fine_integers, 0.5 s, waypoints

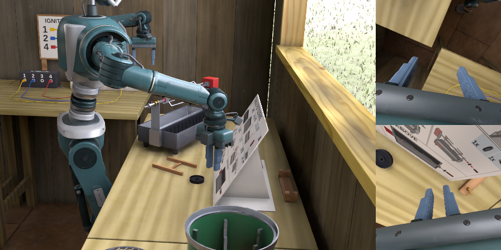R 312 -584 126, 0 0 -100, 46 -89 0, 20. L 303 370 264, 0 0 -100, -99 17 0, 76. Base. Camera -183 -1883 705, 29 91 -31, 96 -29 2
31214,-58400,12572,30500,7461,15,1967,30335,37030,26407,20258,-23994,-47,7586,0,0,0

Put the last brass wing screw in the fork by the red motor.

29358,-68698,8558,29077,11961,-43,1967,30323,37038,26393,20260,-23998,-52,7586,-13,14,0
